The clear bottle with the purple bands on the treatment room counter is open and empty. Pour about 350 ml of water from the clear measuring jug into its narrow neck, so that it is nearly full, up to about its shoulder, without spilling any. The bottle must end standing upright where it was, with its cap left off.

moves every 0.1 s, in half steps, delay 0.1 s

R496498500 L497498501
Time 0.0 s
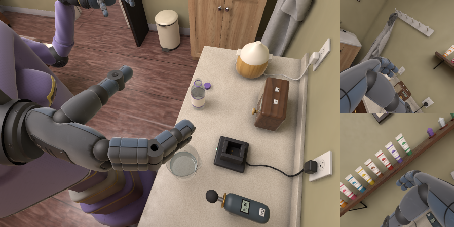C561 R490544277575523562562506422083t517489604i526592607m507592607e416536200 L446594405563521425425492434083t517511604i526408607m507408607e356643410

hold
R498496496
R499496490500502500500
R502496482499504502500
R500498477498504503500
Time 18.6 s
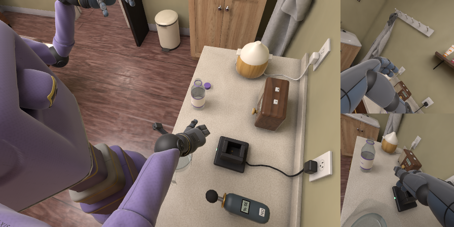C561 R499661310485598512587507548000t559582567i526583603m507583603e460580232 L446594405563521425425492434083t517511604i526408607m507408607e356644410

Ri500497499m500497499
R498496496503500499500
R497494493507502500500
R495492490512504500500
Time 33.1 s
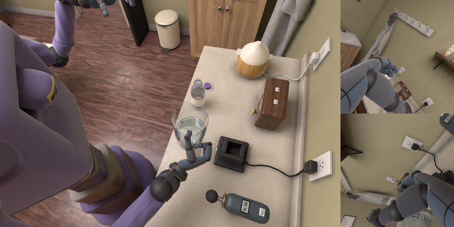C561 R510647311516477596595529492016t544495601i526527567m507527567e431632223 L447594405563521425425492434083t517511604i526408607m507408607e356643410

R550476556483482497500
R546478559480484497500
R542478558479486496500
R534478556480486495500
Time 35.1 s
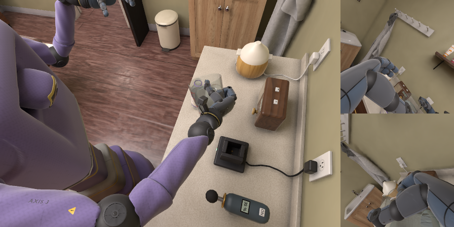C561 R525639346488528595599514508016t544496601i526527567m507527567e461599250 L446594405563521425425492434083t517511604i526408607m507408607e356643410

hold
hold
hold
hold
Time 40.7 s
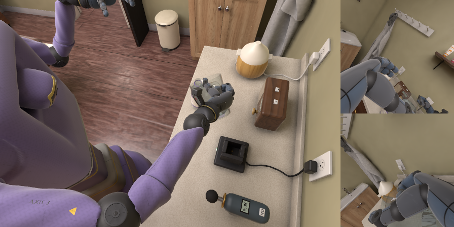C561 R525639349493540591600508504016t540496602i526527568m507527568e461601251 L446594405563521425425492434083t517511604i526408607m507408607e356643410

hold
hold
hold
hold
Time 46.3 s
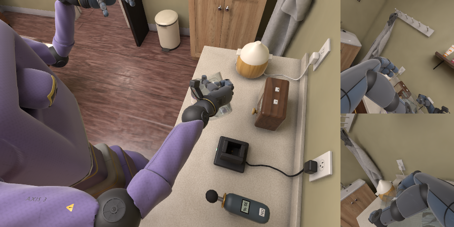C561 R525637350494549587600504505015t540496602i526527568m507527568e462597252 L446594405563521425425492434083t517511604i526408607m507408607e356643410

hold
R496494500497500501500
R496494500
hold
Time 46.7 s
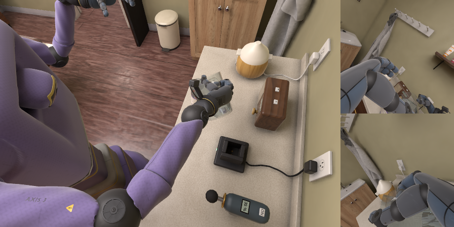C561 R525637350494550586600504505015t540496602i526527568m507527568e462596252 L446594405563521425425492434083t517511604i526408607m507408607e356643410

hold
hold
hold
hold
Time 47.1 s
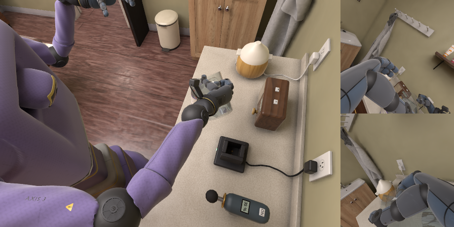C561 R525637350494550586600504505015t540496602i526527568m507527568e462596252 L446594405563521425425492434083t517511604i526408607m507408607e356643410

hold
hold
hold
hold
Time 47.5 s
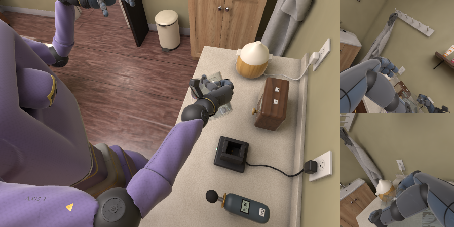C561 R525637350494550586600504505015t540496602i526527568m507527568e462596252 L446594405563521425425492434083t517511604i526408607m507408607e356643410

hold
hold
hold
hold
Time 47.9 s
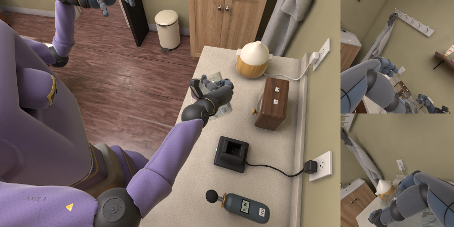C561 R525637350494550586600504505015t540496602i526527568m507527568e462596252 L446594405563521425425492434083t517511604i526408607m507408607e356643410

hold
R496494500498500499500
R496494500497500501500
hold
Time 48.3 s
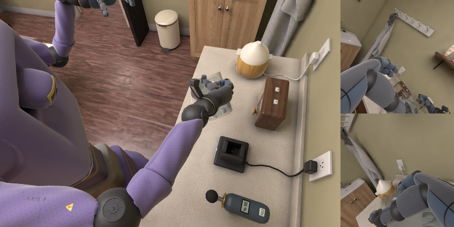C561 R525637350494551586600504505015t540496602i526527568m507527568e462596252 L446594405563521425425492434083t517511604i526408607m507408607e356643410

R496494500497498501500
R496496500
R496494500497500501500
R496496500
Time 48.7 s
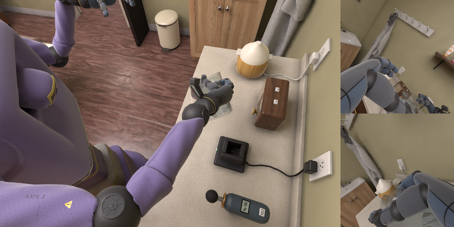C561 R525637350493552585600504506015t540496602i526527568m507527568e463594253 L446594405563521425425492434083t517511604i526408607m507408607e356643410

R496494500497500501500
hold
Re503488507
hold
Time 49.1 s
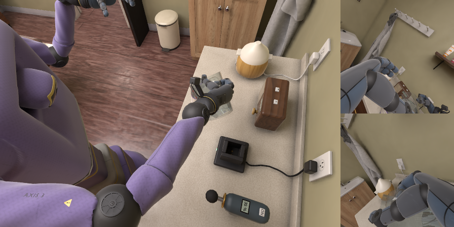C561 R525637350493553585600505505015t540496602i526527568m507527568e463593253 L446594405563521425425492434083t517511604i526408607m507408607e356643410

R493494500498500499500
hold
hold
R497494498
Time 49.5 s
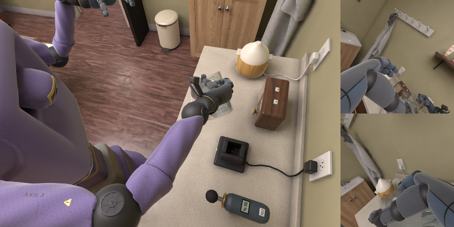C561 R524637351493553584600504505015t540496602i526527568m507527568e463593253 L446594405563521425425492434083t517511604i526408607m507408607e356643410

R496494500497500501500
hold
hold
hold
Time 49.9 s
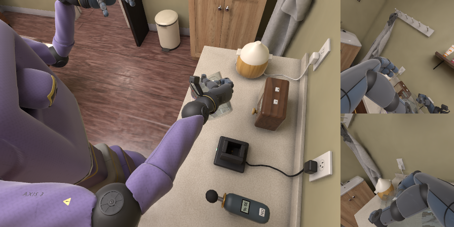C561 R524637351493554584600505505015t540496602i526527568m507527568e463593253 L446594405563521425425492434083t517511604i526408607m507408607e356643410

R496494500498500499500
hold
hold
R494494499
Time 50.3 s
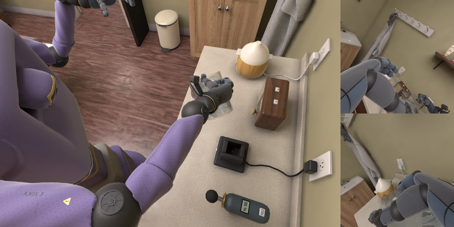C561 R524637351493554584600504505015t540496602i526527568m507527568e463592254 L446594405563521425425492434083t517511604i526408607m507408607e356643410

R494494499498500499500
hold
hold
R496494500
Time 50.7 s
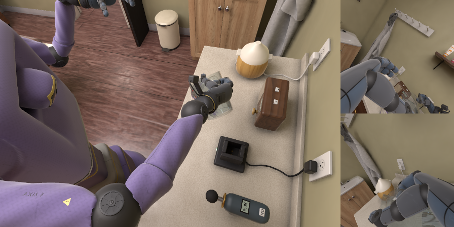C561 R524636351493555584600504505015t540496602i526527568m507527568e463593253 L446594405563521425425492434083t517511604i526408607m507408607e356643410

hold
R496494500497500501500
hold
R494494499498500499500
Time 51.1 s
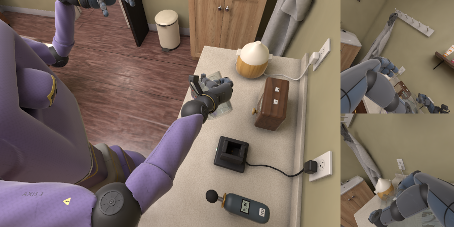C561 R524636351493555583600504505015t540496602i526527568m507527568e463592254 L446594405563521425425492434083t517511604i526408607m507408607e356643410

hold
R496494500498500499500
R496494500
hold
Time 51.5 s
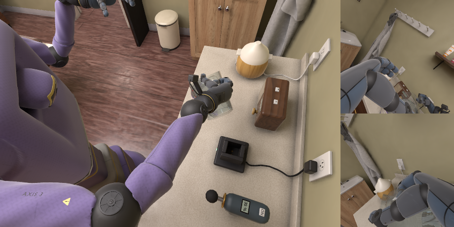C561 R524636351494556583600504505015t540496602i526527568m507527568e463592254 L446594405563521425425492434083t517511604i526408607m507408607e356643410

hold
R496494500
R496494500498500499500
hold
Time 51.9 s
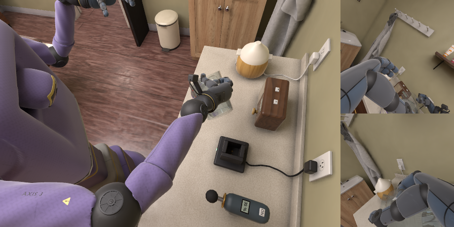C561 R524636351494556583600504505015t540496602i526527568m507527568e463592254 L446594405563521425425492434083t517511604i526408607m507408607e356643410

R494494499
hold
R496494500497500501500
hold
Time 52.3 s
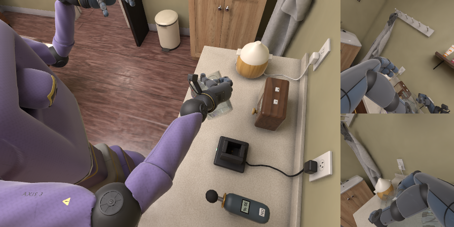C561 R524636351494556582600503505015t540496602i526527568m507527568e463592254 L446594405563521425425492434083t517511604i526408607m507408607e356643410

R496494500498500499500
hold
hold
R496494500
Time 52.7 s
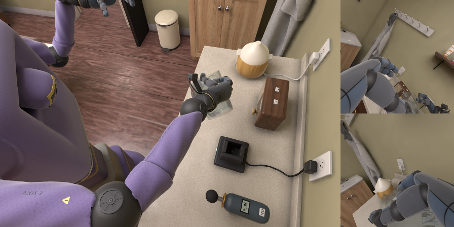C561 R524636351494557582600503505015t540496602i526527568m507527568e463592254 L446594405563521425425492434083t517511604i526408607m507408607e356643410

R496494500498500499500
hold
hold
R494494499
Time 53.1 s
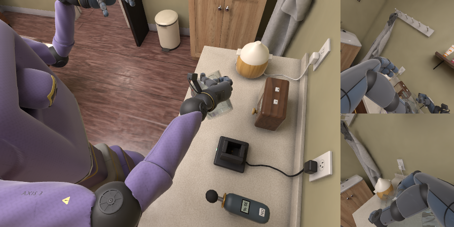C561 R524636352494557582600503506015t540496602i526527568m507527568e464592254 L446594405563521425425492434083t517511604i526408607m507408607e356643410

R496494500497500501500
R496494500
R496494500498500499500
hold
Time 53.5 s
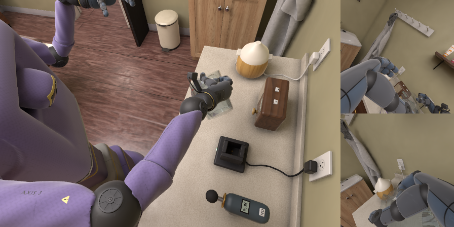C561 R524636352494558581600503506015t540496602i526527568m507527568e464591254 L446594406563521425425492434083t517511604i526408607m507408607e356643410

R495494497
hold
R496494500498500499500
hold
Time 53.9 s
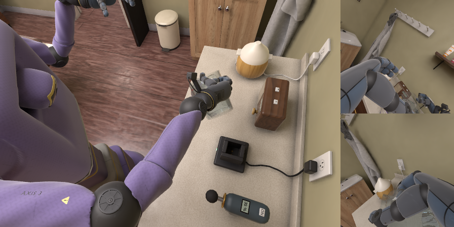C561 R524636352494558581600503505015t540496602i526527568m507527568e464591254 L446594405563521425425492434083t517511604i526408607m507408607e356643410

hold
hold
hold
hold
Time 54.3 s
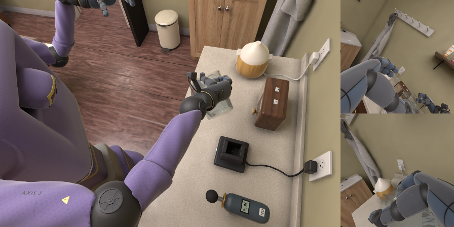C561 R524636352494558581600502506015t540496602i526527568m507527568e464591254 L446594405563521425425492434083t517511604i526408607m507408607e356643410

hold
hold
hold
hold
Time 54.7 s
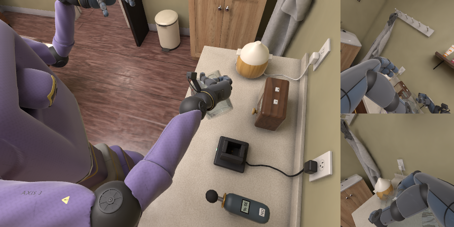C561 R524636352494558581600502506015t540496602i526527568m507527568e464591254 L446594405563521425425492434083t517511604i526408607m507408607e356643410

hold
hold
hold
hold
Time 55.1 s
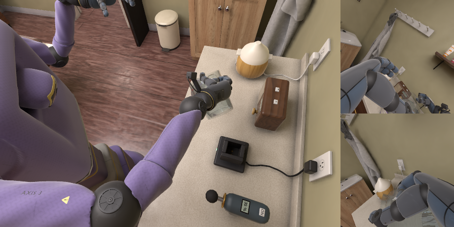C561 R524636352494558581600502506015t540496602i526527568m507527568e464591254 L446594405563521425425492434083t517511604i526408607m507408607e356643410

hold
hold
R496494500497500501500
hold
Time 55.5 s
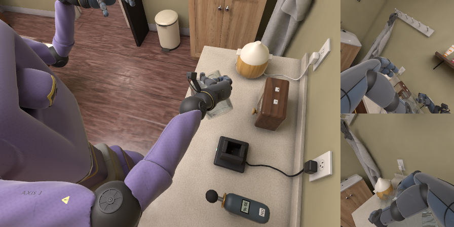C561 R524636352494558581600502506015t540496602i526527568m507527568e464591254 L446594405563521425425492434083t517511604i526408607m507408607e356643410

R496492500497498501500
hold
R497492501
R496496500497500501500
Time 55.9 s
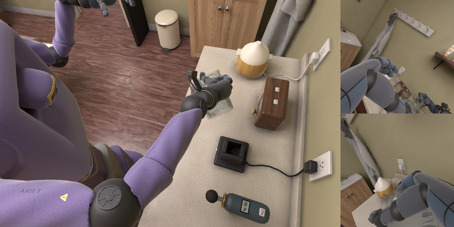C561 R524635352493559580600503506015t540496602i526527568m507527568e464589255 L446594406563521425425492434083t517511604i526408607m507408607e356643410

hold
hold
R496494500
hold
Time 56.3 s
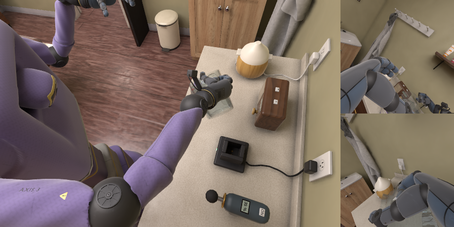C561 R524635352493560580600503506015t540496602i526527568m507527568e464589255 L446594405563521425425492434083t517511604i526408607m507408607e356643410

hold
R494494499498500499500
hold
R496494500497500501500
